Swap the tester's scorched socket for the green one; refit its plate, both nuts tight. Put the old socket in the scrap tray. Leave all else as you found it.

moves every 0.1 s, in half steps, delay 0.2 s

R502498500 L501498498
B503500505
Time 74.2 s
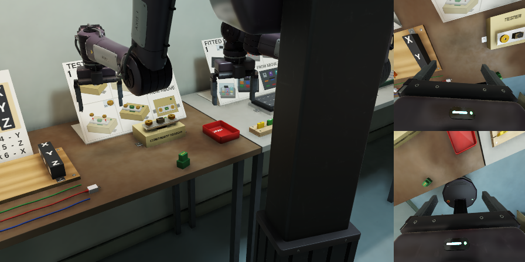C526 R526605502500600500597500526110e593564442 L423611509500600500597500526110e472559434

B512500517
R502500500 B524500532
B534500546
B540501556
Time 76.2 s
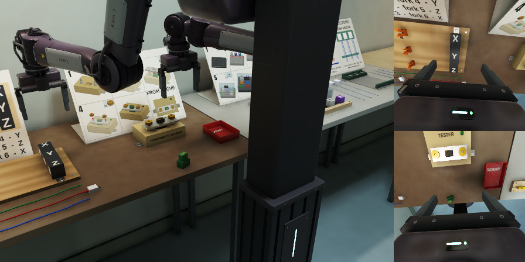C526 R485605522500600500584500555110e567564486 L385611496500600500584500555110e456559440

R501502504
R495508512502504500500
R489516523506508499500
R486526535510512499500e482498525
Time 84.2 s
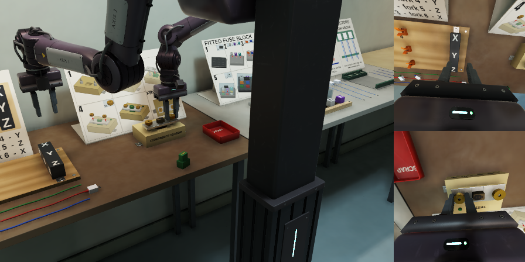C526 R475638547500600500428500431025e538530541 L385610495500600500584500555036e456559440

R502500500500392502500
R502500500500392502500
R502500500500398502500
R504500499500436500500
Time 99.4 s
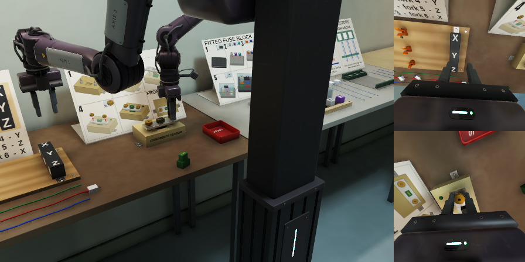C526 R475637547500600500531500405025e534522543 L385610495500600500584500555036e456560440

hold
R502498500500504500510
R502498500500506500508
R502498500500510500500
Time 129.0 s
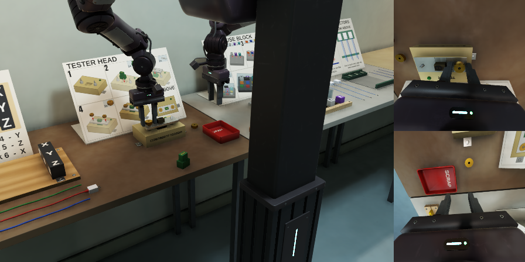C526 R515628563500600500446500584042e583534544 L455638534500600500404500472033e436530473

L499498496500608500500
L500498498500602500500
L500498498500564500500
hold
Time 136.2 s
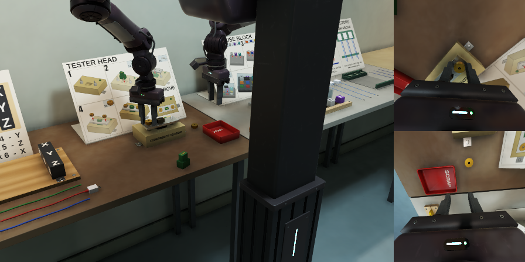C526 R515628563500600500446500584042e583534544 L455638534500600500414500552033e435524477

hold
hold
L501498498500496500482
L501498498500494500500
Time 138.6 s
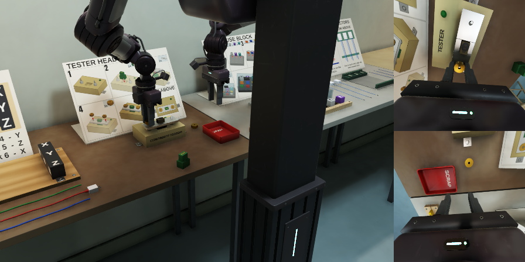C526 R515628563500600500446500584042e583534544 L455637534500600500580500441024e443546461

L500498498500390500500
L500498498502392500500
L500498498502392500500
L500498498500390500500
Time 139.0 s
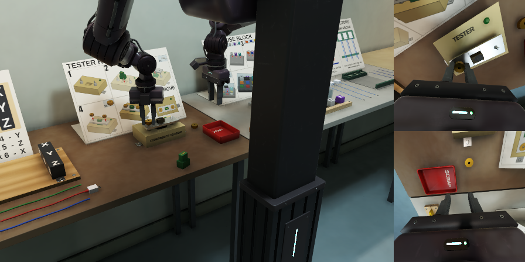C526 R515628563500600500446500584042e583534544 L455637534500600500598500520024e449551456

L500498498500390500500
L500498498500392500500
L500498498500392500500
L500498498500400500500
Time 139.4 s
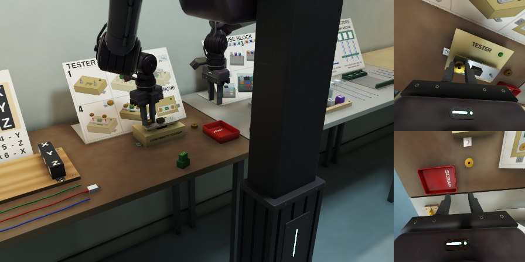C526 R515628563500600500446500584042e583534544 L455637534500600500551500586024e457556451

L499498496500438500500
hold
L499498496500498500500
hold
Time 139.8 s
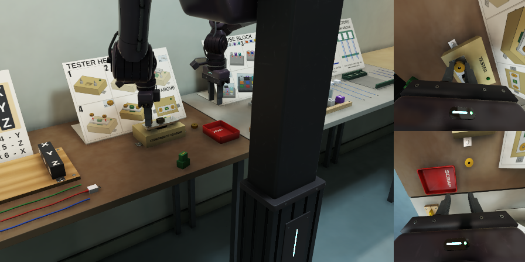C526 R515628563500600500446500584042e583534544 L455637534500600500494500600024e462558449

L499498496500502500510
L499498496500502500509e490494509
L499498496500504500500
L500498498500510500500
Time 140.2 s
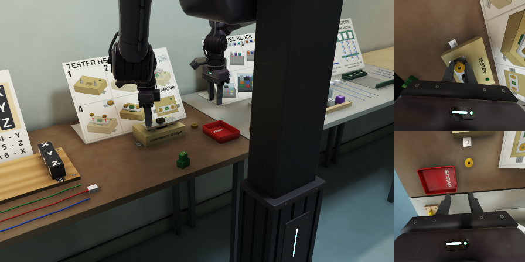C526 R515628563500600500446500584042e583534544 L455637534500600500495500600028e461558449

L501498498500520500500
L501498498500554500500
L500498498502590500500
L500498498500606500500
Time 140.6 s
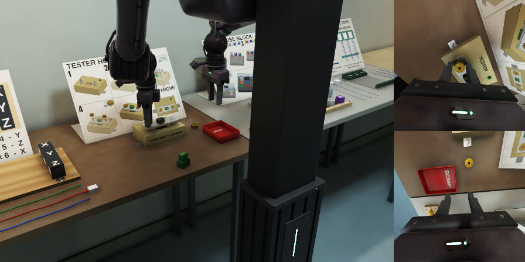C526 R515628563500600500446500584042e583534544 L455637534500600500516500599033e459557450

L499500496500608500500
L500498498500608498500
L499498496500608500500e459470535
L500498498500608500500
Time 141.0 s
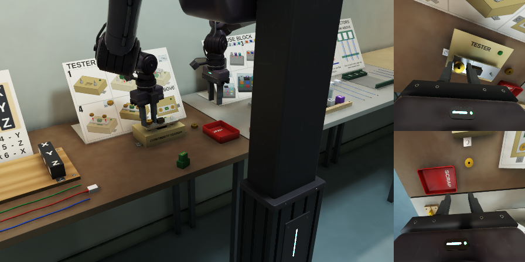C526 R515628563500600500446500584042e583534544 L455637534500600500583500555033e452553454

L497498497500608500500
L499496496500608500500
L501498496500608500500
L501498498500608500500
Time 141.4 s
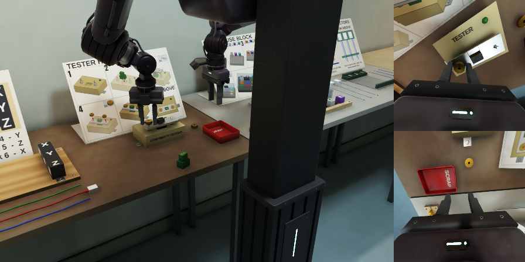C526 R515628563500600500446500584042e583534544 L455637534500600500597500475033e444547459

L500498498500608500500
L499498496500610500500
L499498496500610500500
L500496498500608500500
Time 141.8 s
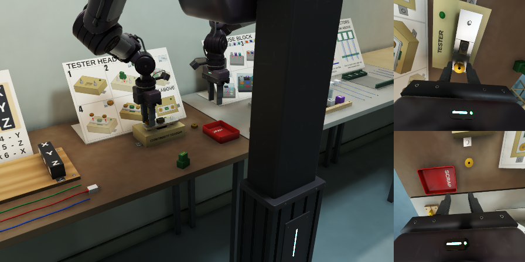C526 R515628563500600500446500584042e583534544 L455637534500600500547500412033e440542464

L501496498500608500500
L501498498500610500500
L500498498500610500500
L500498498500608500500
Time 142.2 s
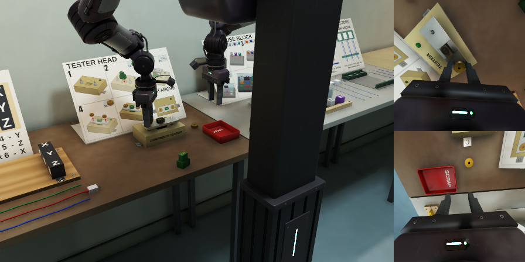C526 R515628563500600500446500584042e583534544 L455637534500600500466500406033e437536468

L501498498500608500500
L501498498500608500500
L499498496500610500500
L499498496500610500500
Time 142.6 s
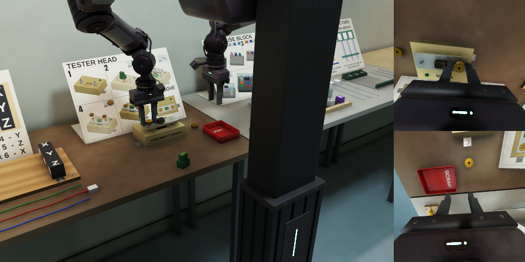C526 R515628563500600500446500584042e583534544 L455637534500600500407500462033e436531472

L499498496501608498500
L501496496500608498500
L499498496500602500500
L500498498502564500500
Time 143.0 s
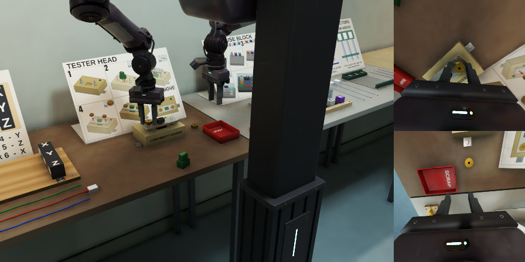C526 R515628563500600500446500584042e583534544 L455637534500600500410500543033e435525476

hold
L499498496500502500500
hold
L500498498500498500482
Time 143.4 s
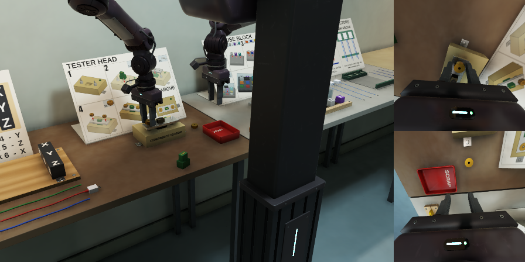C526 R515628563500600500446500584042e583534544 L455637534500600500426500567033e435523478

hold
L501498498500496500500
L501498496500490500500
L499498496500480500500
L499498496500446500500
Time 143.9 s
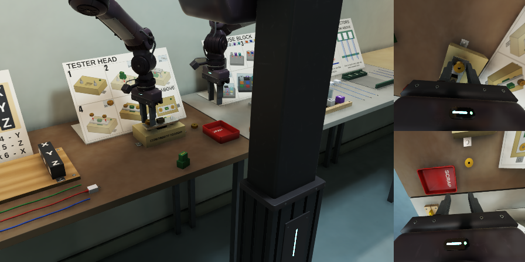C526 R515628563500600500446500584042e583534544 L455637534500600500424500565026e435523478

L499498496500410500500
L499498496500394500500
L499498496500392500500
L499498496500390500500
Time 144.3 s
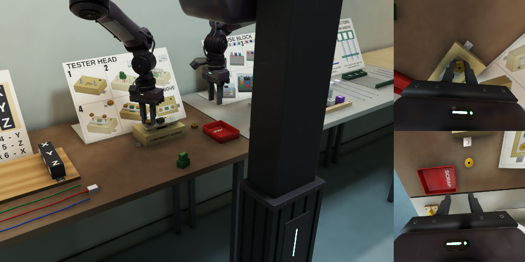C526 R515628563500600500446500584042e583534544 L455637534500600500402500521025e435527474

L499498496500390500500
L501498496500392500500
L501498496500392500500
L501498496500390500500
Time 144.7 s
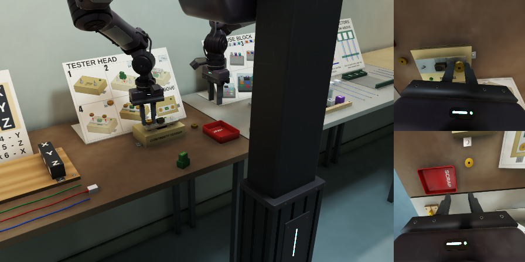C526 R515628563500600500446500584042e583534544 L455637534500600500419500441025e436533470

L501498496500390500500
L501498496500392500500
L501498496500392500500
L501498498500390500500
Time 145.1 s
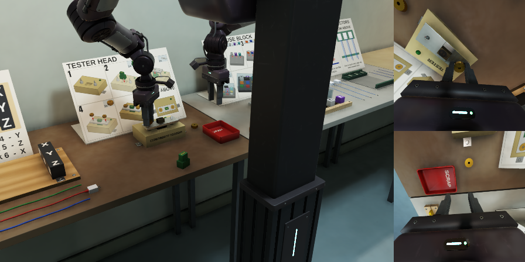C526 R515628563500600500446500584042e583534544 L455637534500600500489500401025e438539466

L501498498500390498500
L501498498500390498500
L501498498500392500500
L501498498500392500500
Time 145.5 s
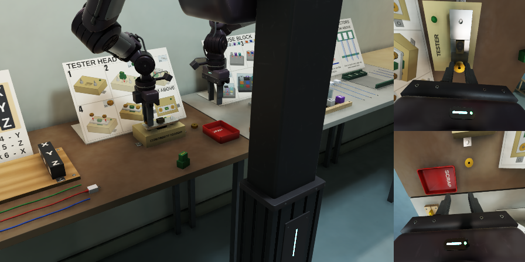C526 R515628563500600500446500584042e583534544 L455637534500600500567500425025e441544462

L501498498500392498500
L500498498500390500500
L500498498500390500500
L500498498502392500500e527518485
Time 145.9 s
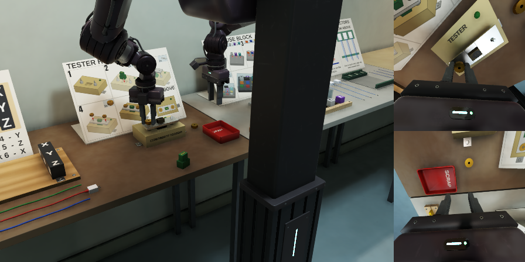C526 R515628563500600500446500584042e583534544 L455637534500600500600500499025e447550458

L500498498502392500500
L500498498500390500500
L500498498500390500500
L500498498502392500500
